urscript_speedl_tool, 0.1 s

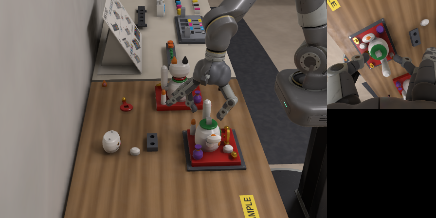R 136 751 1146, -9 99 -11, -90 -3 44, 65, tips 0 -45 171, 30 119 162, 0 43 173, -30 124 157. Base. Camera 904, 0 54 84, 100 0 0

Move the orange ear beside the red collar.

speedl(in_tool([-0.025, 0.185, -0.062, 0.09, -0.09, -0.42]), a=5)
rq_move(146)
set_thumb([0.000, 0.000, 0.000])
set_index([0.000, 0.000, 0.000])
set_middle([0.000, 0.000, 0.000])
set_ring([0.000, 0.000, 0.000])
set_base([0.000, 0.000, 0.00])
